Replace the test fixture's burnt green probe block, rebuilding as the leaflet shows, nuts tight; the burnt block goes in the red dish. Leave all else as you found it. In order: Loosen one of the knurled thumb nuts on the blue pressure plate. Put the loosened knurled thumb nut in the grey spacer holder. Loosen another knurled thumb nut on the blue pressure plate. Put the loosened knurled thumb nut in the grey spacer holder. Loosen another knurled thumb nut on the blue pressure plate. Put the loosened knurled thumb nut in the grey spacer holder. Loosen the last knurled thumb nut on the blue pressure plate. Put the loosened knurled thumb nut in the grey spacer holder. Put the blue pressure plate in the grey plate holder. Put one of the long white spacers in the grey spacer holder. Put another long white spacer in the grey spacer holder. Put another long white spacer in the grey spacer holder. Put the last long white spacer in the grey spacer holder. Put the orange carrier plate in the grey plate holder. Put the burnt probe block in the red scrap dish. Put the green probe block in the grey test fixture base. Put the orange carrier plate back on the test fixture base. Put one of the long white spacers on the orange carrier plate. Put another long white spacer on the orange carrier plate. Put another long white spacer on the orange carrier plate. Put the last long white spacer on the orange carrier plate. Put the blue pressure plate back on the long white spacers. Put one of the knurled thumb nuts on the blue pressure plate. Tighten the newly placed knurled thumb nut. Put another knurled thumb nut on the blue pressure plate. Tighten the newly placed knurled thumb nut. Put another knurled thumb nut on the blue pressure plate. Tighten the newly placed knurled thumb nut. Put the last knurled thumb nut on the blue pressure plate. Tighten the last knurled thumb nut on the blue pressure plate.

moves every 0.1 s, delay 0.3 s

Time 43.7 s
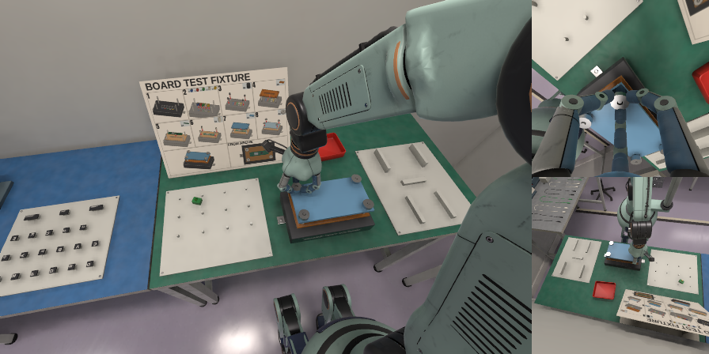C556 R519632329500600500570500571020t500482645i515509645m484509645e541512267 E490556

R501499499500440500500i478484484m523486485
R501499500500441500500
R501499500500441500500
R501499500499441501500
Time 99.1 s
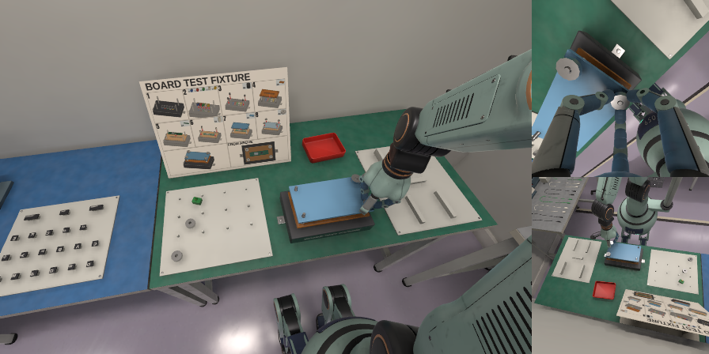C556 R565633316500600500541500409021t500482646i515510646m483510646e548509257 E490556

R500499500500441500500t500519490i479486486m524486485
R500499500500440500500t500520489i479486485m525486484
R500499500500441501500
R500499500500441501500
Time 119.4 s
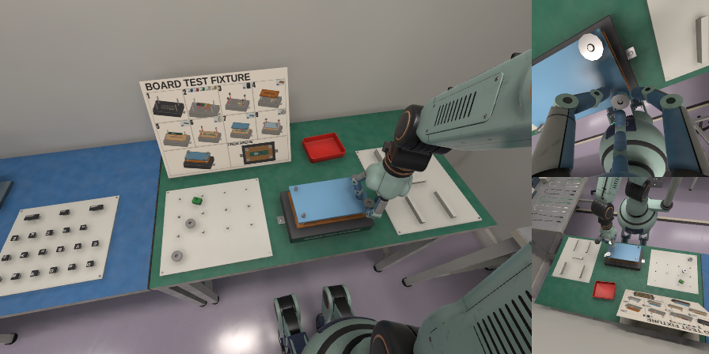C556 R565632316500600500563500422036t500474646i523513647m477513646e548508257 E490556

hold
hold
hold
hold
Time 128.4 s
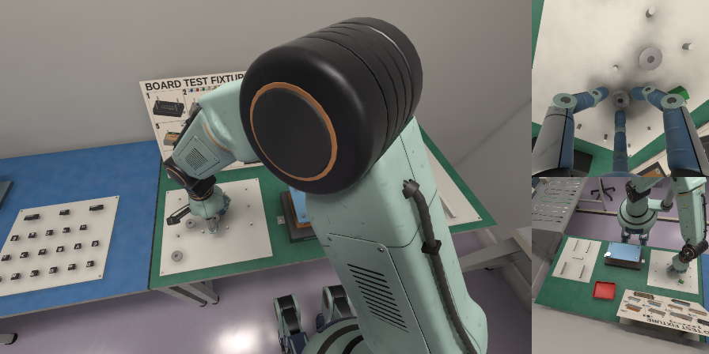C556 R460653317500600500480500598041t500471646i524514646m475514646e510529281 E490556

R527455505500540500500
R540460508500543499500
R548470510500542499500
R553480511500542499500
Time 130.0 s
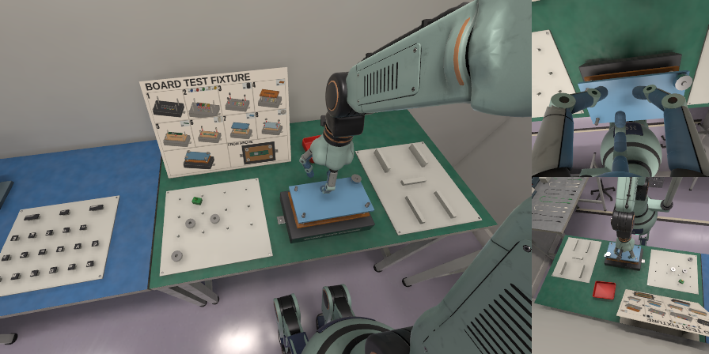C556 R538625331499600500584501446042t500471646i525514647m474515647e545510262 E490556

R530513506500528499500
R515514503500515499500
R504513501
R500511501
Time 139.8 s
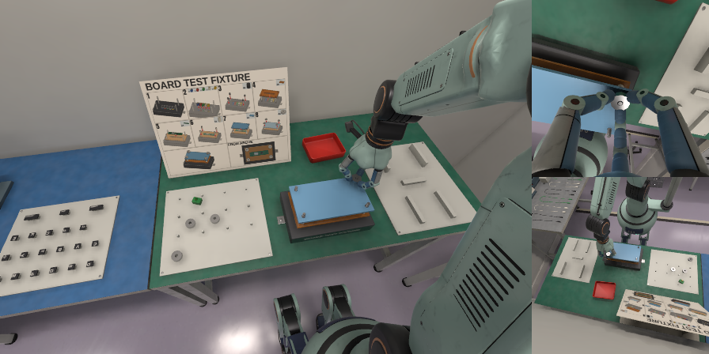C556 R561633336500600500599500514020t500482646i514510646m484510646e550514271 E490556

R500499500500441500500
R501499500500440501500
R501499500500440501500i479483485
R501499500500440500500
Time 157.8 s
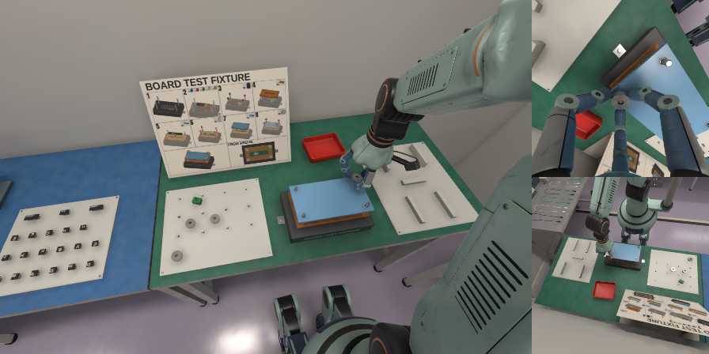C556 R562632336500600500406500467030t500477646i520511646m480511646e550513271 E490556

R500500500499558500500t500498501i501501500
R500500500500556499500
R500500500500556499500
R500500500500557500500
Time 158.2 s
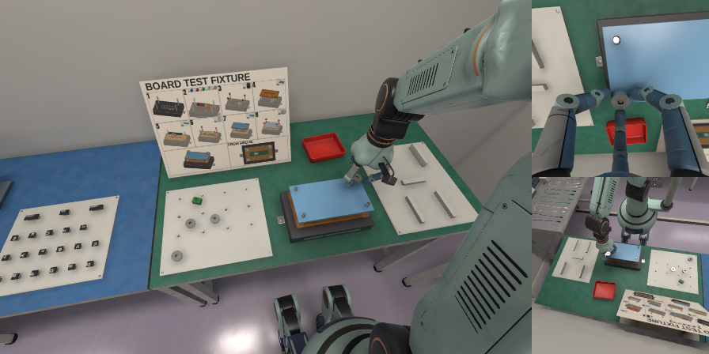C556 R561632336500600500414500550034t500475646i522513646m478513647e550513271 E490556

R500501500500557500500
R500500500500558499500
R500500500500557499500
R500500500500556500500
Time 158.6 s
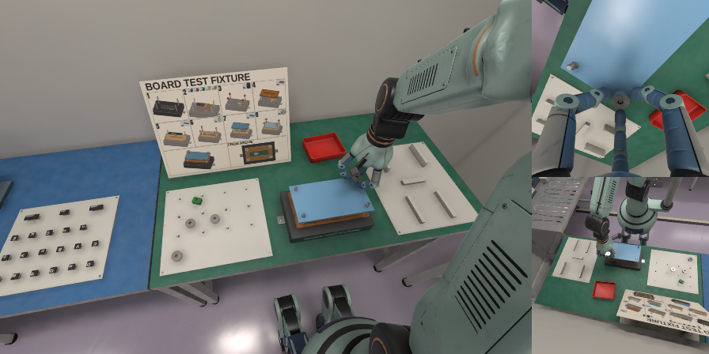C556 R561632336500600500492500600035t500474647i522513646m478513647e550513271 E490556

R500500500500557500500
R500500500500557500500
R500500500500557499500
R500500500500556499500
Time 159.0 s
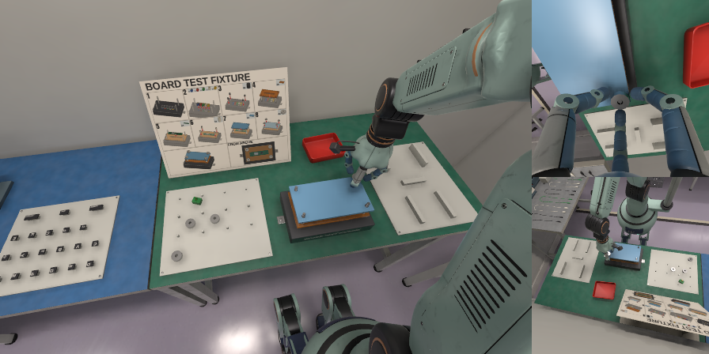C556 R561632336500600500563500578035t500474647i522513646m478513647e550513271 E490556

R500500500500556499500
R500500500500557500500
R500500500501557500500
R500500500500557499500
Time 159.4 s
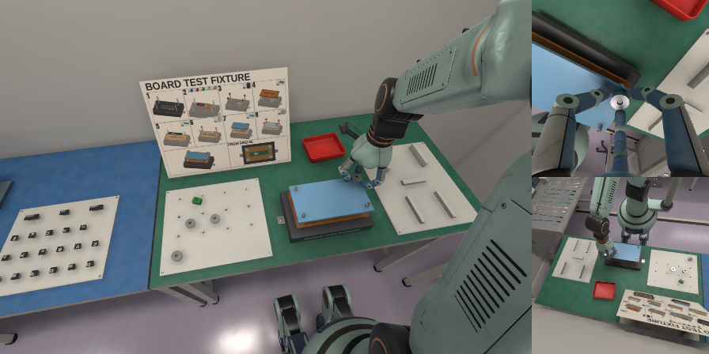C556 R561632336500600499600500493035t500474647i522513646m478513647e550513271 E490556

R500500500500558499500
R500500500500554499500
R500500500500533500500
R500500500500511500500
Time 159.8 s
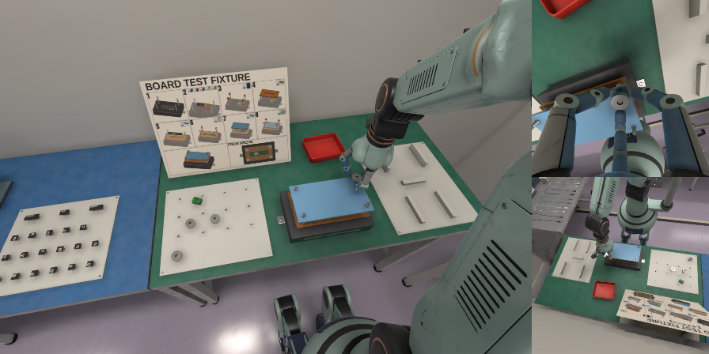C556 R561632336500600500559500420035t500474647i522513646m478513647e550513271 E490556

hold
hold
Rt500505500i496498500m504498500
hold
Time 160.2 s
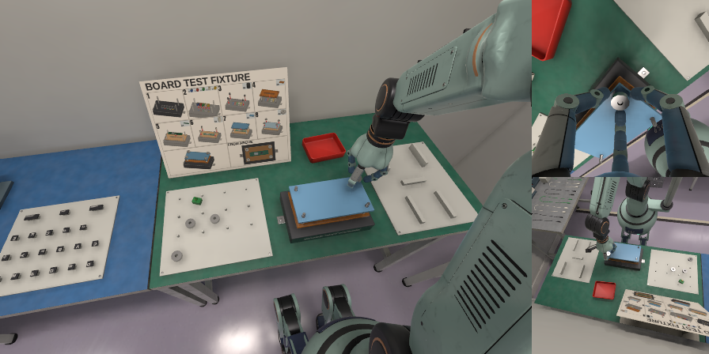C556 R561632336500600500533500406035t500474647i522513646m478513647e550513271 E490556

Rt500505500i496498500m504498500
Rt500505500i496498500m504497500
Ri496498500m504497500
Rt500507497i492495496m508495496
Rt500513493i485491491m516491490
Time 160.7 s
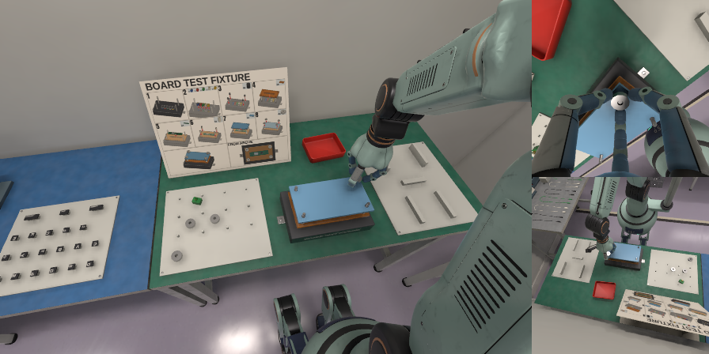C556 R561632336500600500533500406026t500479647i518511646m481511647e550513271 E490556

Rt500514492i484490490m518490489
R500499500500496500500t500514493
R500499500500475500500
R500499500500453500500
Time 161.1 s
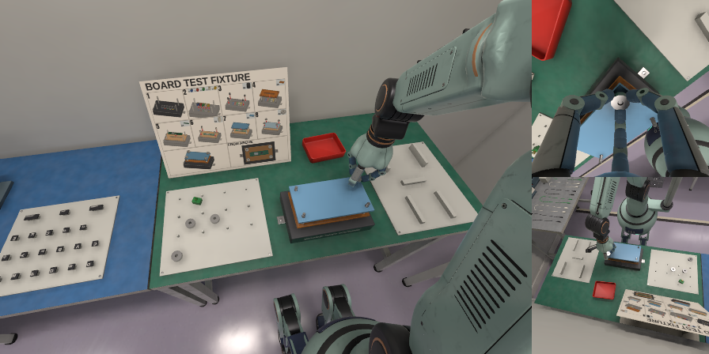C556 R561633336500600500533500406021t500481646i515509645m483509646e550513271 E490556

R500499499500443501500t500515493i483491490m519490489
R500499499500441501500t500517491i481489488m521488487
R500499500500441500500t500519490i479488486m523487485
R501499500500440500500t500520489i478487485m524487484
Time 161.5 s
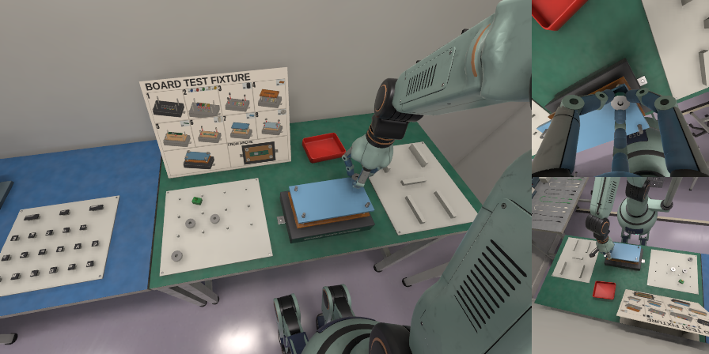C556 R561633336500600500580500440021t500481646i515509645m483509646e550513271 E490556

R501499500500441501500
R501499500500440501500i478488486
R501499500500441500500
R501499500500440500500
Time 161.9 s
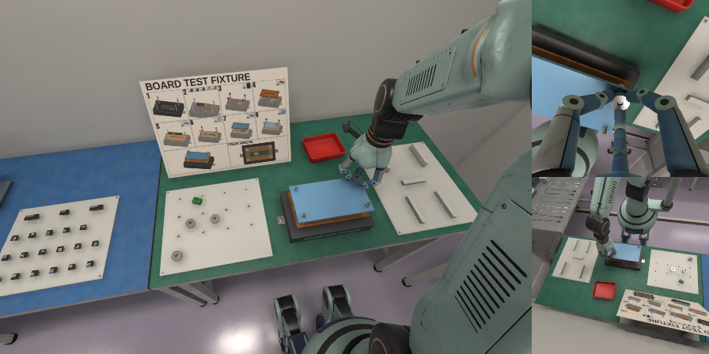C556 R561633336500600500599500514020t500482646i515508645m483509645e550513271 E490556

R501499500500441501500
R501499500500440501500
R501499500500440500500
R501499501500440500500
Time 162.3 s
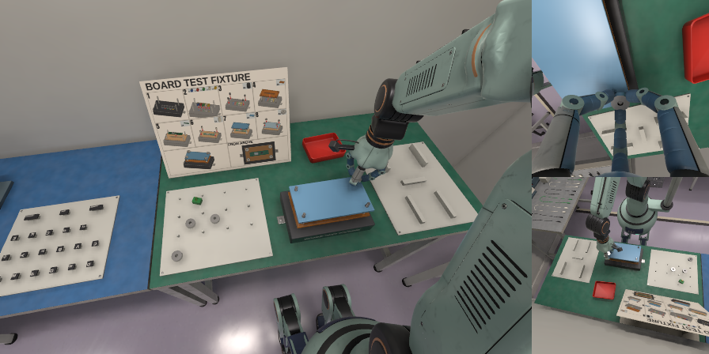C556 R561633336500600500541500591020t500482646i515508645m484509645e550513271 E490556

R501499501500441500500
R501498501500441501500
R501498501500441501500
R500499501500440500500
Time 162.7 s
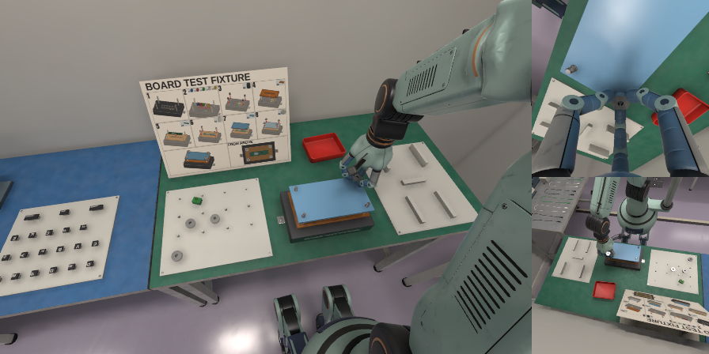C556 R561633336500600500454500589020t500482646i516509645m484509645e550513271 E490556

R500498501501441500500
R500498501500440500500
R500499500500441500500t500519490i476490485m522484485
R500499500500440501500
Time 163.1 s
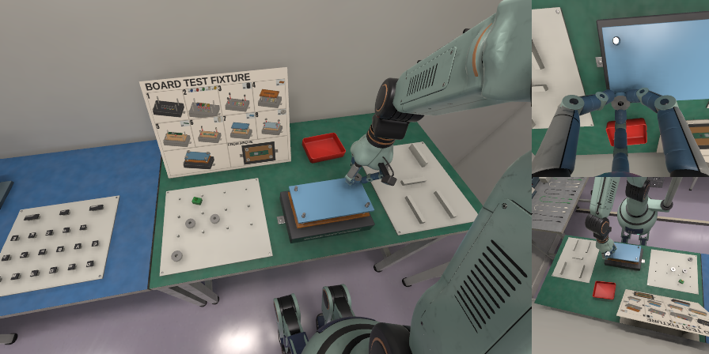C556 R561632336500600500405500531020t500482645i516508645m484510645e550513271 E490556

R500498500500440501500
R500498500500445500500
R500498500500465500500
R500499500500487500500
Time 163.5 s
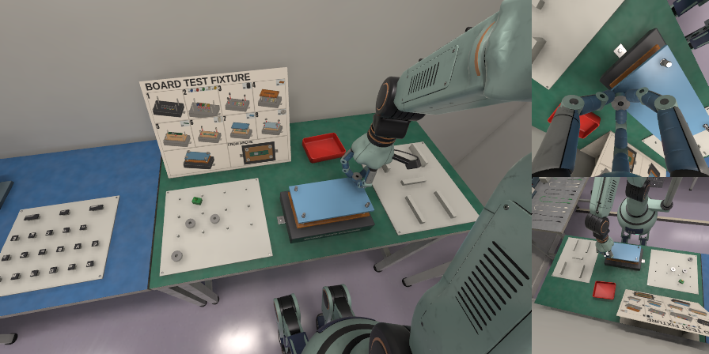C556 R561632336500600500417500445020t500482645i516508645m484510645e550513270 E490556

Rt500516492i479492488m520485487
Rt500512495i483495492m515487491
Rt500512494
R500495500t500513494m516488490
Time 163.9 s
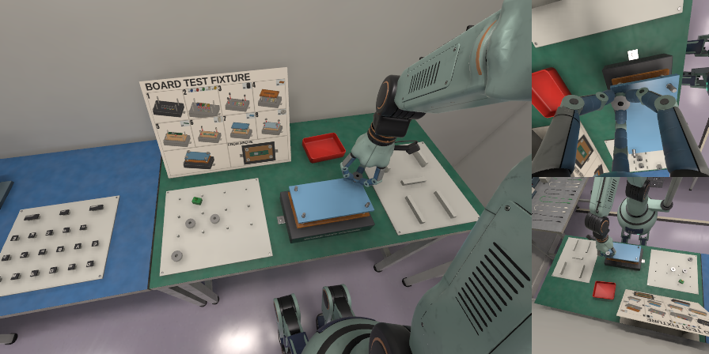C556 R561631336500600500447500415020t500482645i516508645m484510645e550513270 E490556

R498489499500502500500
R489485495500508500500
R477484491500516500500i486491492m519492490
R461489484500524500500
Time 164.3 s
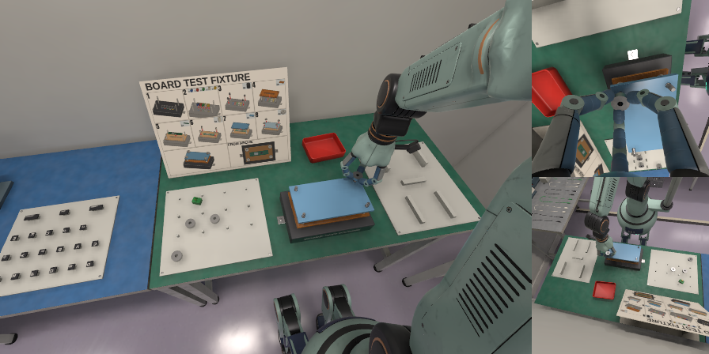C556 R561629336500600500446500416021t500482646i514511645m482507646e549512268 E490556

R450496480500529500500t500515492i484488490m522491487
R445500478500531500500t500517491i482487488m524489485
R445500478500531500500t500519490i479486486m526488483
R444500477499531501500m526488484
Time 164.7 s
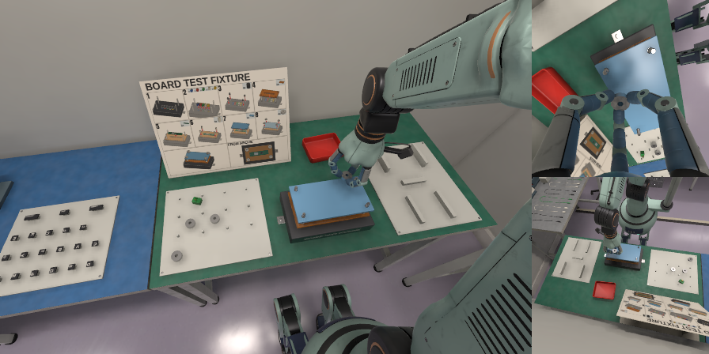C556 R546624330501600500422501438021t500482646i514510645m482508646e546509260 E490556

R445500477499531501500
R443500477500532501500
R444500477500531501500
R444501477500531501500
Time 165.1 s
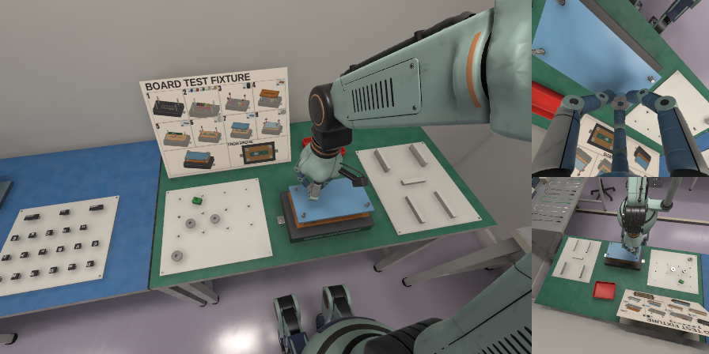C556 R524624321501600500403501474020t500482646i515509645m483509645e545508256 E490556

R444501478499531501500
R444501478499531501500i477490486m523485484
R444503477500531501500
R444508477500532501500
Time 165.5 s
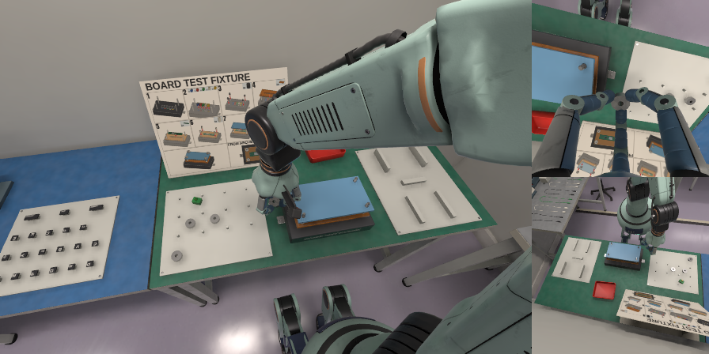C556 R497624310501600500404501527020t500482646i516507645m484511645e542509258 E490556

R445514478500531501500i476491486m523484484
R449524480500531501500
R455533482500531502500
R464542485500532502500
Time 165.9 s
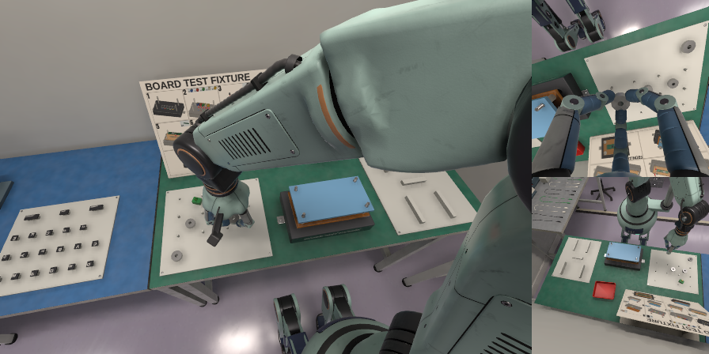C556 R476627302502600500423501564020t500482646i516508645m484510645e534511262 E490556

R474548490500531501500
R485544494500526501500
R493535498500520501500
R498524499500511501500
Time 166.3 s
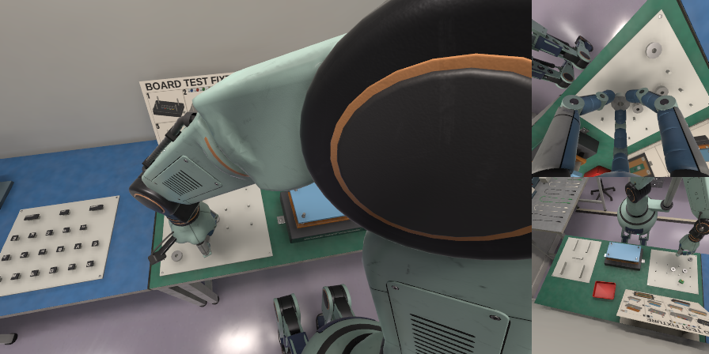C556 R458642295501600500461500592020t500482646i515508645m484510645e517518268 E490556

R500514500
R501508500t500516492i479493489m521486487
R501505500t500513494i483496492m516488490
hold
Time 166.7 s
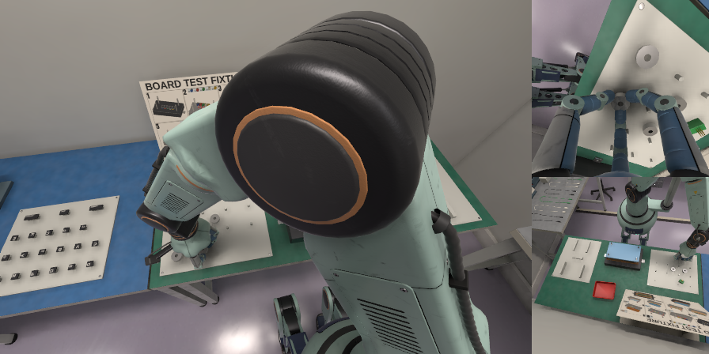C556 R455656294500600500484500599020t500482646i515508645m484510645e506526273 E490556

Rm518489490
Ri485493492
hold
Rt500509496i490493495m515493493
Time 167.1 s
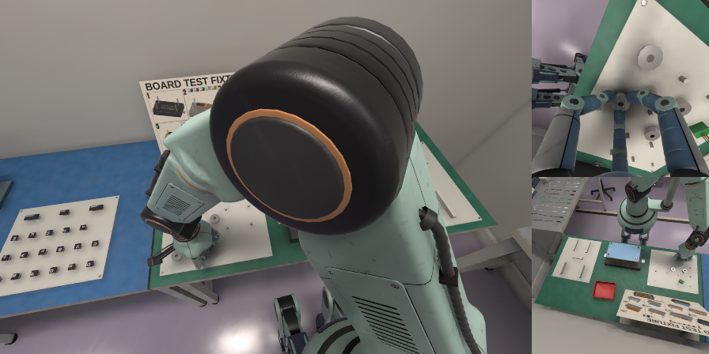C556 R455657294500600500484500599021t500482646i514511645m482508646e506527274 E490556

Rt500503499i496498499m505498498
R500500500500499500500t500499500i501501500m499500500
R500500500500498500500t500497500i502502500m497501500
R500500500500497500500t500495500i504503500m496502500
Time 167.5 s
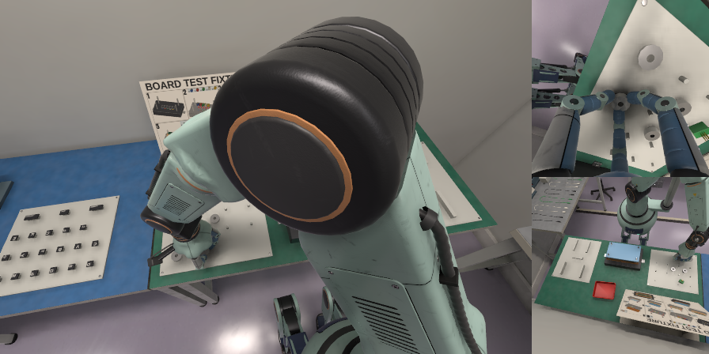C556 R455657294500600500484500599022t500482646i514511645m481509646e506527273 E490556

R500499500500497500500t500482500i517508500m486510500
R500497500500498500500t500472500i526512501m477515500
R500491500t500465500i533516501m470519500
R500484500500499500500t500463500i534518500m468520500
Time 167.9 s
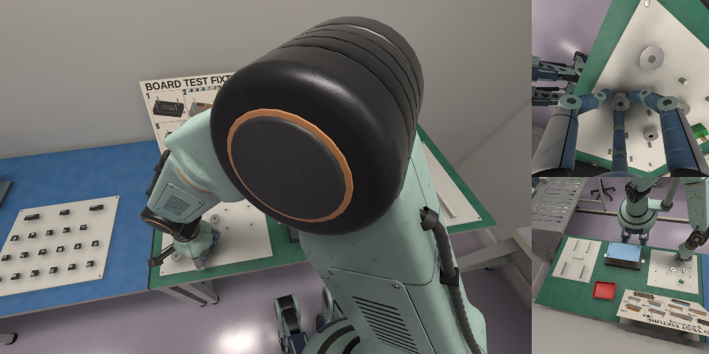C556 R455657294500600500480500598035t500474646i520515646m476512646e506527273 E490556

R502473501500494500500t500469500i529516500m473516500
R506464502500487500500i518510499
R517457506499481500500
R530453510499478500500
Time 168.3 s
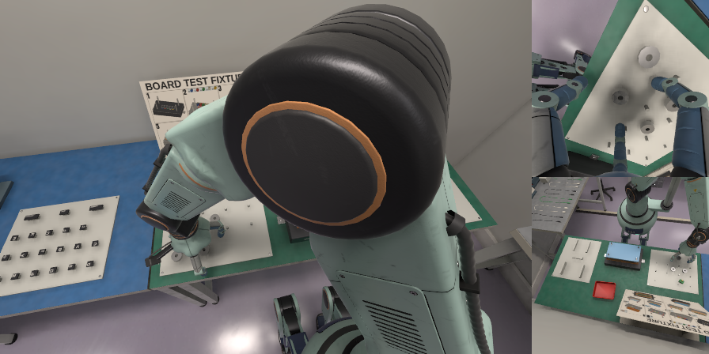C556 R455651294500600500477500597113t500435647i554532648m444532648e508525272 E490556

R543461514500477500500
R552470517500475499500
R557481519500475499500
R559490520500476499500
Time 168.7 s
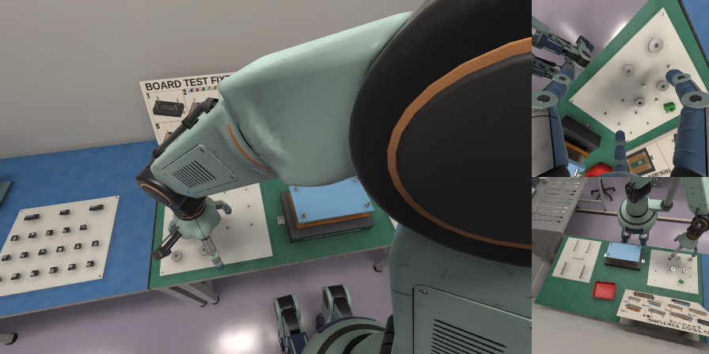C556 R468631298499600500447499585140t500421647i567539647m432539647e527514264 E490556

R560496520500476499500
R561498520500476499500
R561500520500476499500
R562501520500475499500
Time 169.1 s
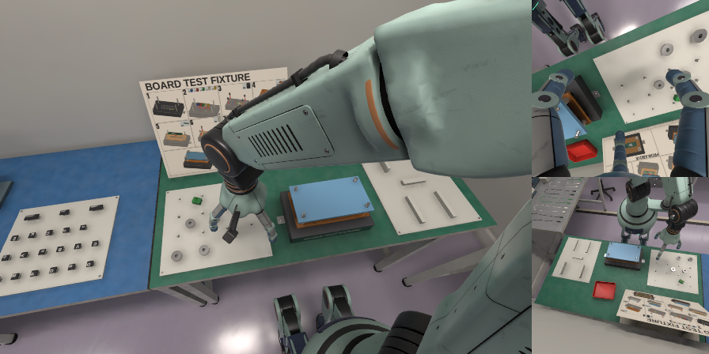C556 R490626305499600500422499563140t500421647i567539647m432539647e539510259 E490556

R562501520500476499500
R561500520501476499500
R562500520501475499500
R560502519500476498500
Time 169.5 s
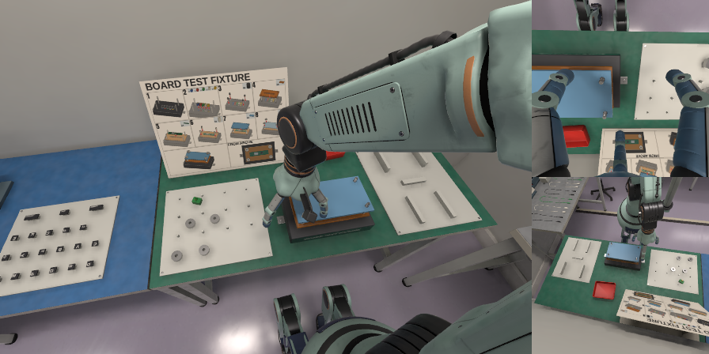C556 R516625313498600499405499530140t500421647i567539647m432539647e546508253 E490556

R552508517500480498500
R541514514501485499500
R524522508501491499500
R508526502
